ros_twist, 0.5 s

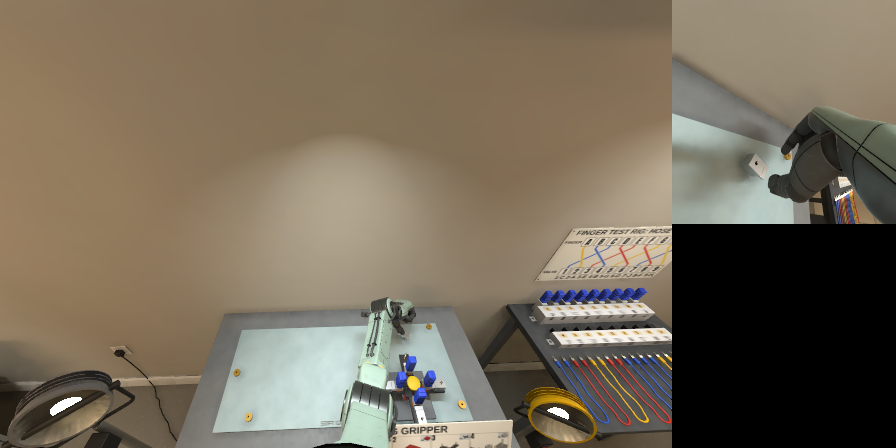R 695 -240 99, -17 -37 -91, 91 -41 0, 23, tips 20 27 148, 20 86 150, 8 52 89, -13 48 80. Base. Camera 117 6 1040, 80 5 -60, 7 -100 0

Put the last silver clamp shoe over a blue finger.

twist: {linear: {x: 0.001, y: 0.000, z: -0.070}, angular: {x: 0.00, y: 0.00, z: 0.00}}
gripper: {position: 0.024}
thumb: {thumb_x: 0.000, thumb_y: 0.000, thumb_z: 0.000}
index: {index_x: 0.000, index_y: 0.000, index_z: 0.000}
middle: {middle_x: 0.000, middle_y: 0.000, middle_z: 0.000}
ring: {ring_x: 0.000, ring_y: 0.000, ring_z: 0.000}
cmd_vel: {linear: {x: 0.000, y: 0.000}, angular: {z: 0.000}}
